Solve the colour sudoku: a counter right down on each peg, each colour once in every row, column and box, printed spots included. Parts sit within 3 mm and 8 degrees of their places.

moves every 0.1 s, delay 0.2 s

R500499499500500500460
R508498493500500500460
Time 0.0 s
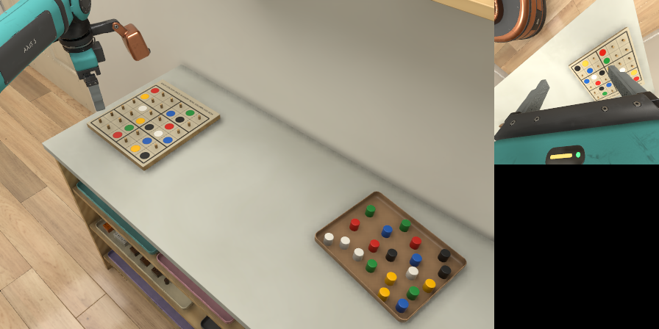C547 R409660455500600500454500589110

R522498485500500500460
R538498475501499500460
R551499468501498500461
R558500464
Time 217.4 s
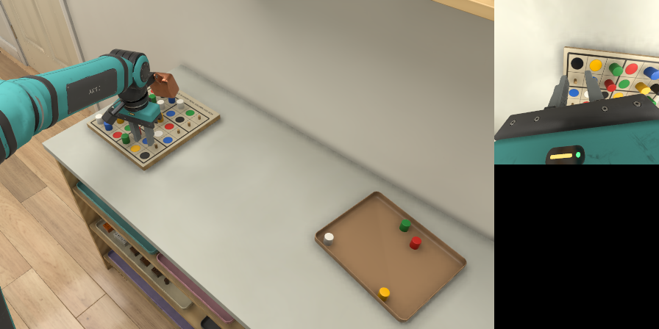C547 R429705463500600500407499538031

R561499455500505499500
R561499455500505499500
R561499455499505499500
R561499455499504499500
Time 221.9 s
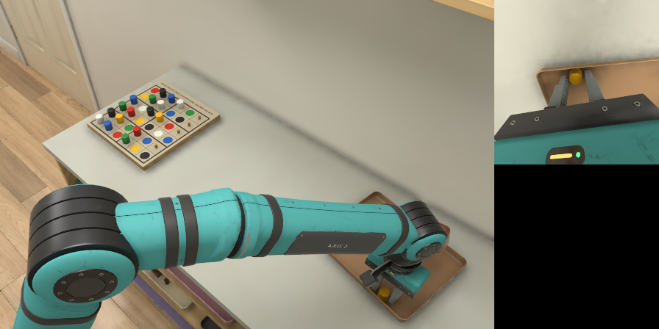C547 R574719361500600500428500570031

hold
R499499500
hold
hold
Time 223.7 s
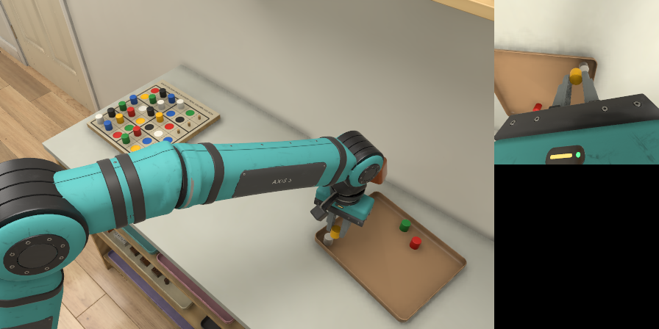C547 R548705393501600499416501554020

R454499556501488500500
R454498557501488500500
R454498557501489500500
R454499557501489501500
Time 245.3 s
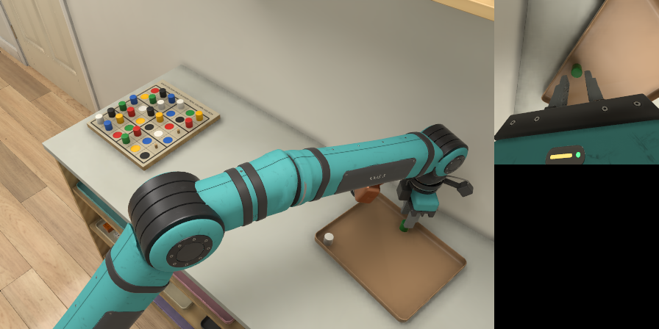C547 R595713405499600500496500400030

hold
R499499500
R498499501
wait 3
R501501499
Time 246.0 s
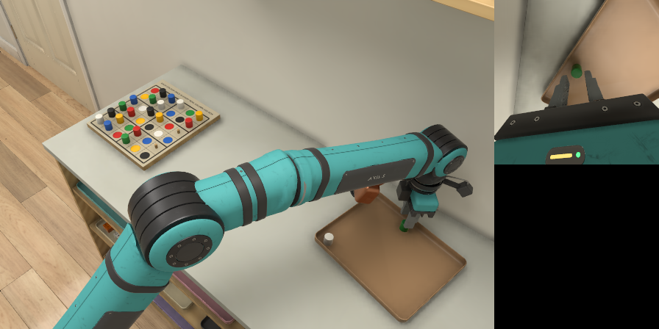C547 R595713405500600500496500400030

R502504499
R502509499
R501513499
R500514499
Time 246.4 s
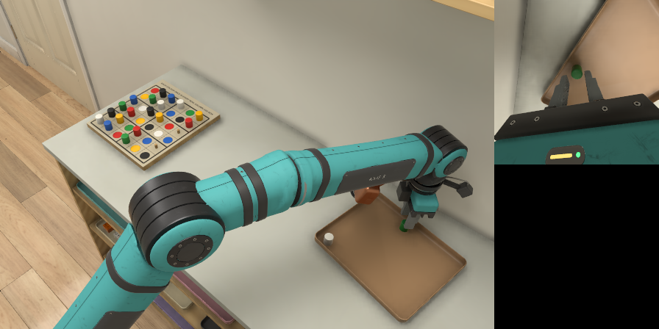C547 R596714405500600500496500400030

R499513499
hold
hold
R499500500
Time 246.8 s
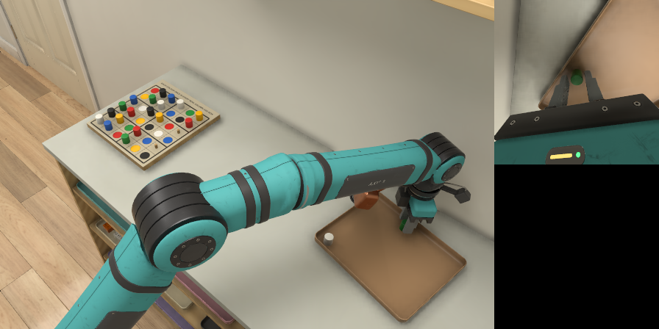C547 R596719405500600500496500400030

R499499500500500500482
hold
hold
hold
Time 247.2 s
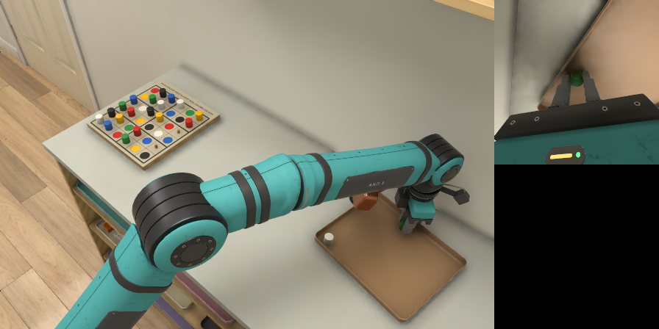C547 R596720405500600500496500400023

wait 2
R499485500
R496471501
R483460508
R468460517
R453469526
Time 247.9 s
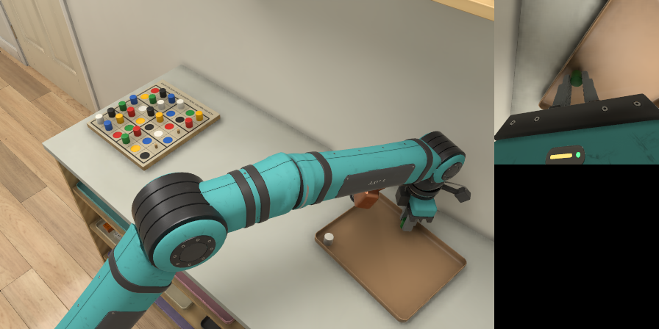C547 R596716405500600500496500400020

R443481531
R438491533500499500500
R436496534
R435498534
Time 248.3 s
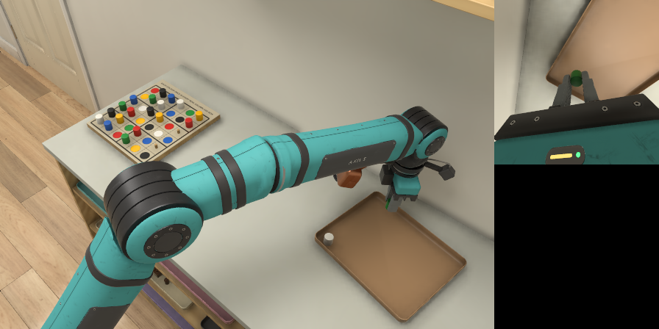C547 R583706412500600500496500400020

R435498533
R436499533
R436498534
R436498534
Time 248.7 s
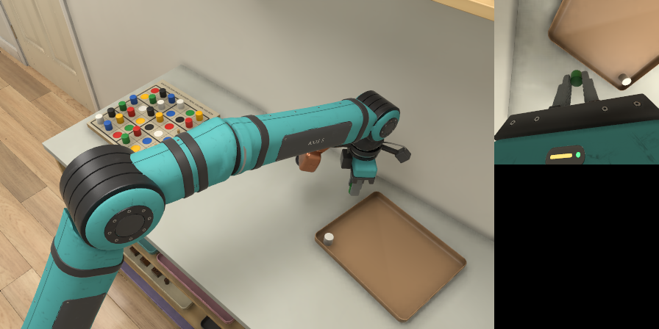C547 R562705424500600500496500400020

R436499534
R436498533
R436499533
R436498533
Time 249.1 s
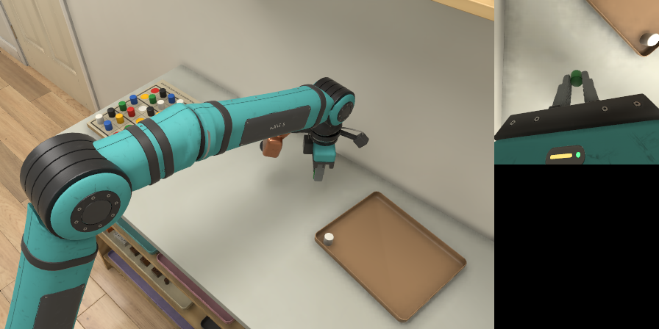C547 R544705433500600500496500400020

R436498533
R436499533
R436498533
R436499534
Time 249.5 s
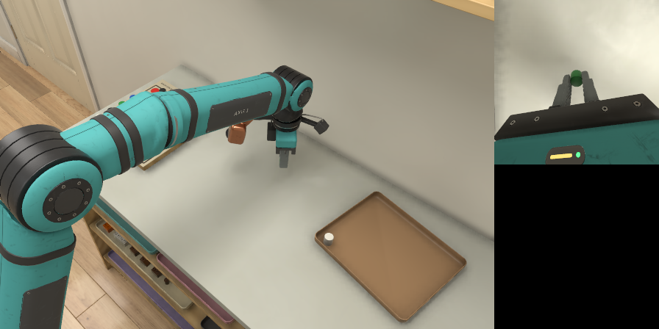C547 R523705445500600500496500400020

R436498534
R436498534
R436498533
R436498533
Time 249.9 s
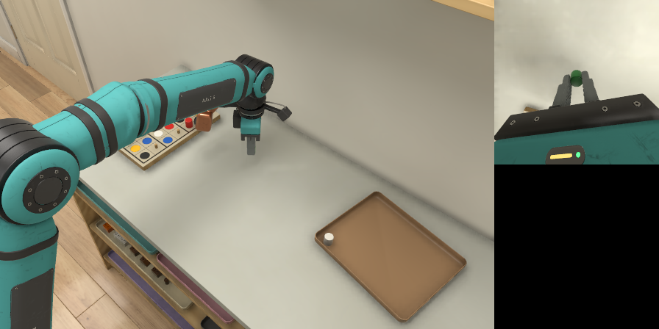C547 R499705457500600500496500400020

R436499533500499500500
R436499533
R436499533
R438500532501499501500
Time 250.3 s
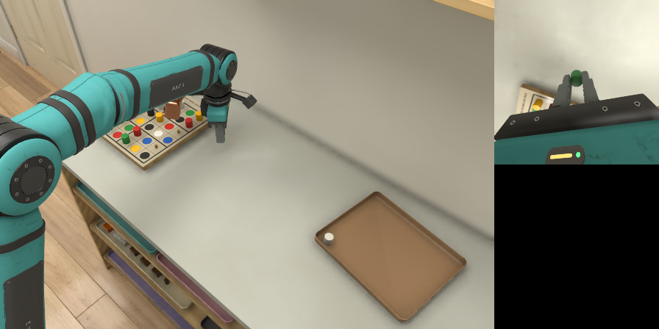C547 R478705469501600500497500400020

R442501530
R452505525
R463508519
R478507511
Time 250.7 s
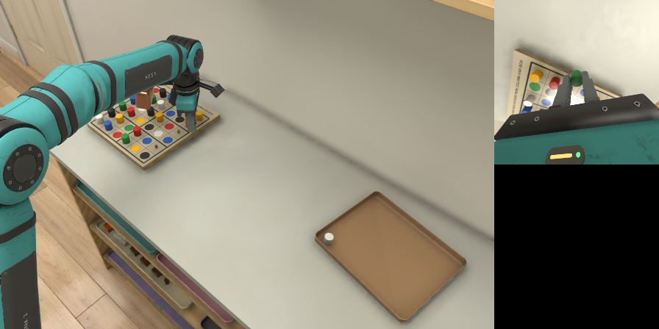C547 R460706478501600499497500400020

R489503505
hold
hold
hold
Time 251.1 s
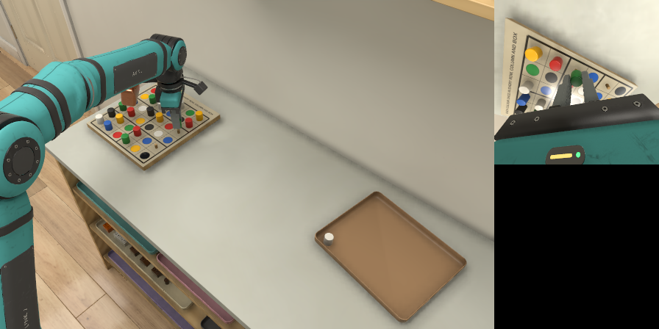C547 R448708485500600500498500400020

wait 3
R500498498
hold
hold
R500500499
R500502499
R500505499
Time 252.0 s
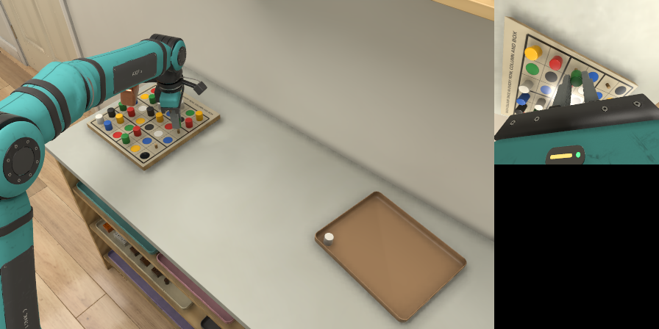C547 R448708484500600500498500400020

R500506499
R499506499
R499505499
R499505499
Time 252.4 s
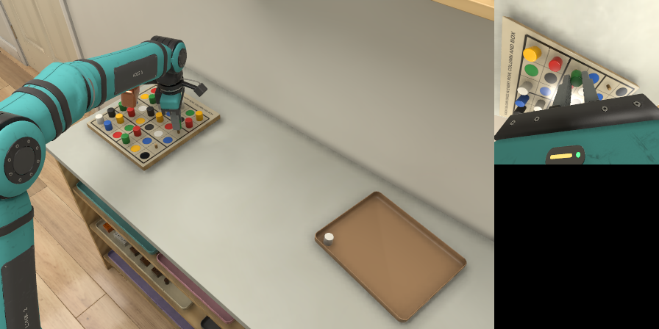C547 R448710485500600500498500400020

R500506499
R500507499
R500509499
R500509498
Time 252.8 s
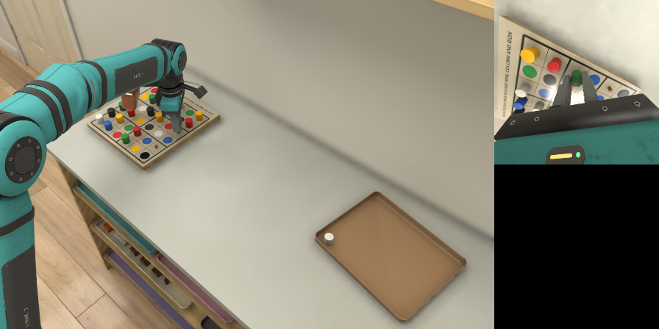C547 R448712485500600500498500400020

R499504498
R499501498
hold
hold
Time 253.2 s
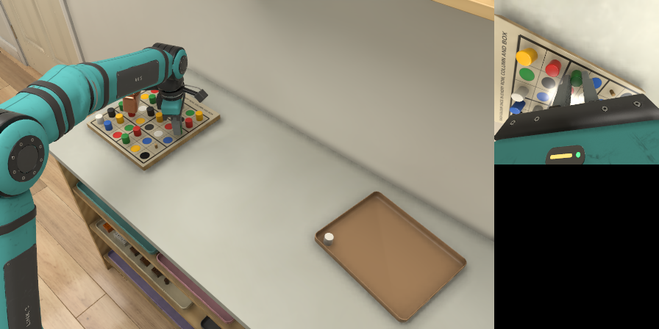C547 R448715485500600500498500400020

R500498499
hold
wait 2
R500498499501500500510
hold
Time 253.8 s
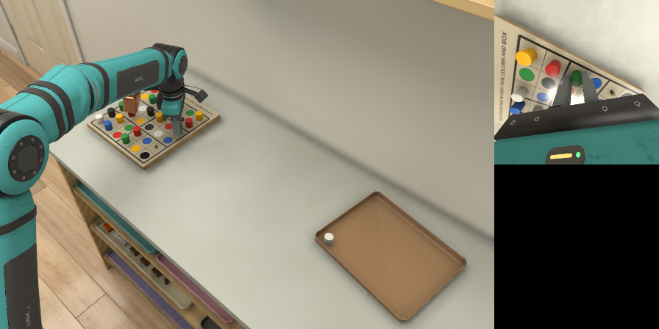C547 R448715485500600500498500400020

hold
R499499499
R500494498
R501482497499500500500
R508472491
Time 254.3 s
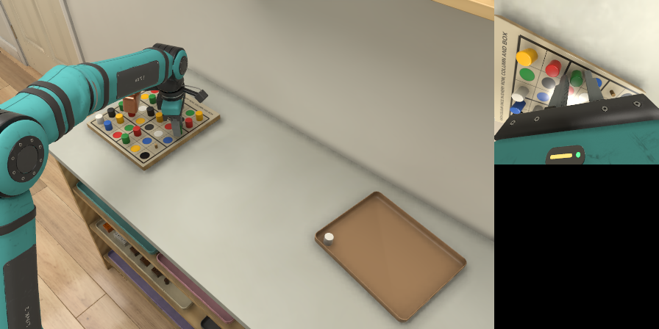C547 R448715485500600501498501400030

R523471477
R538477464
R549486455
R553492452
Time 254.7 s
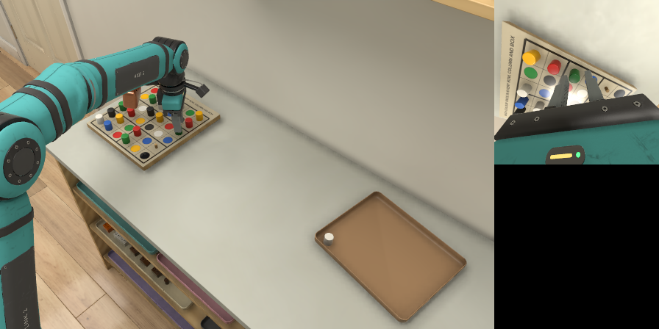C547 R451709482500600500498500400030

R554497450
R554498450500499499500
R554499449
R555499449
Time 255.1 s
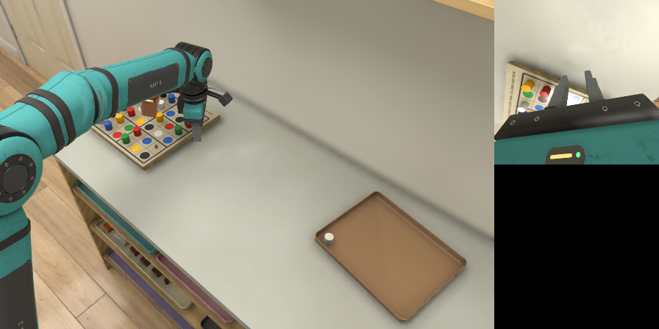C547 R468705468499600500498500400030

R555498449
R555499449
R555499450
R555499449
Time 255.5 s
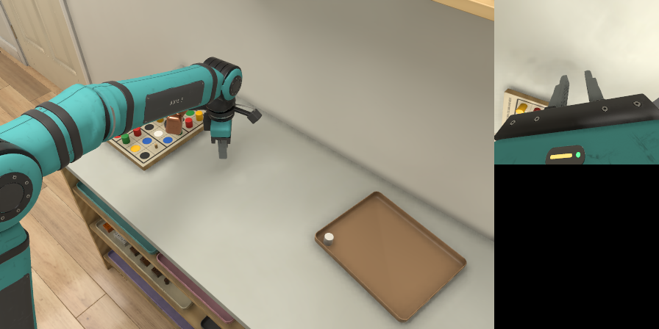C547 R486705451500600501499501400030

R555499449
R554498449500499499500
R554498449
R555498449
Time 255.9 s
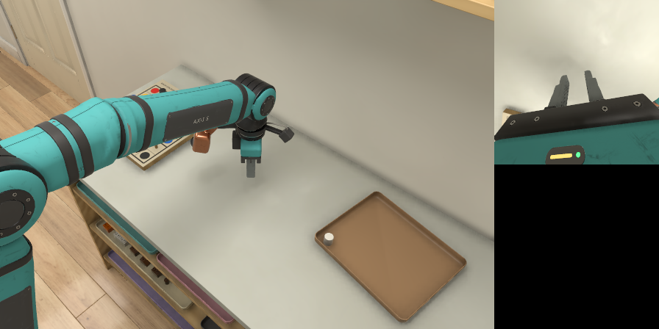C547 R504705435500600501499501400030

R555499450
R555500450499499500500
R555501450
R554503450
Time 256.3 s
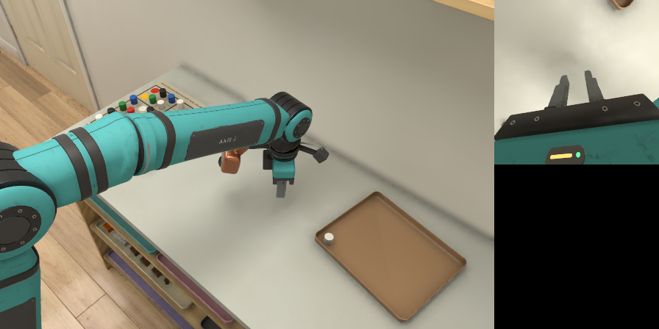C547 R520705421500600501500501400030

R552508452
R546513457
R535519468
R523520479
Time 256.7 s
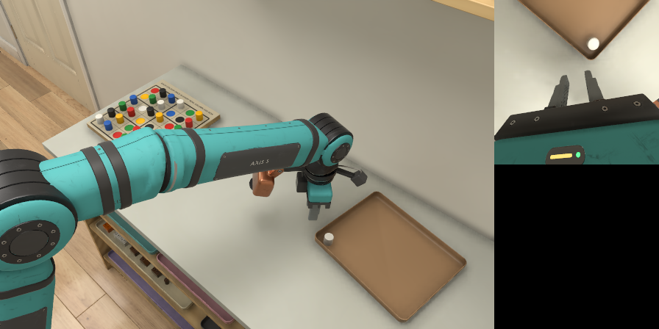C547 R540706403499600501501501400030

R511515489
hold
hold
hold
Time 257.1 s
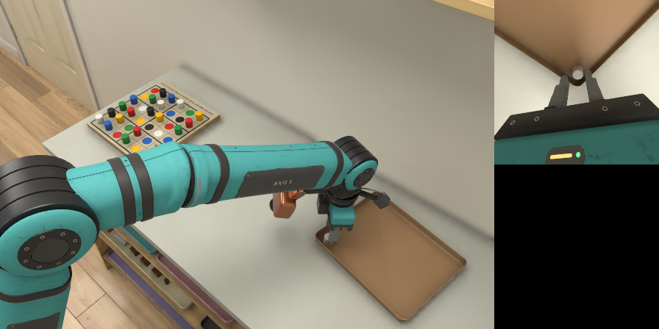C547 R549713395499600500501500400030

R500499500
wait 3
R499499501
hold
hold
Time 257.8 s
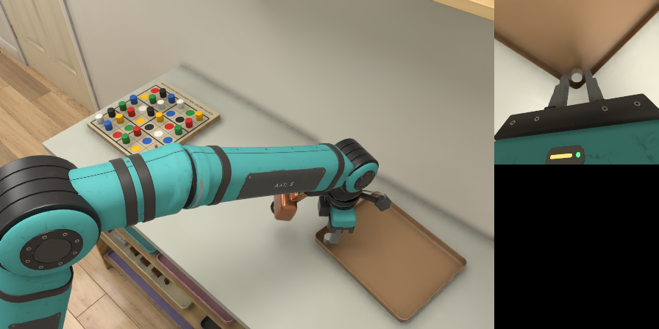C547 R550713395500600500501500400030

hold
R499507499
R499515499
R499518499
R499515500
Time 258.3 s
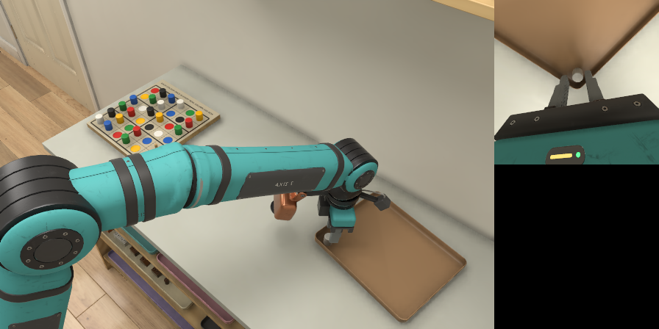C547 R550714395500600500501500400030

R499508500
hold
hold
R500499499500500500482
